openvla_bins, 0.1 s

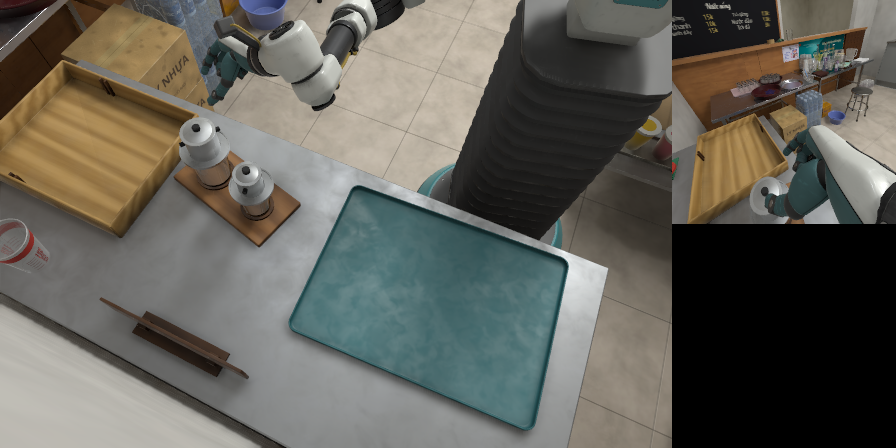R -232 -259 858, -65 50 57, -28 -86 43, 39, tips 15 9 124, 15 84 125, 6 43 74, -10 40 66, -22 39 59. Base. Camera 943, 0 -45 -89

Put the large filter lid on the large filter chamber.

done
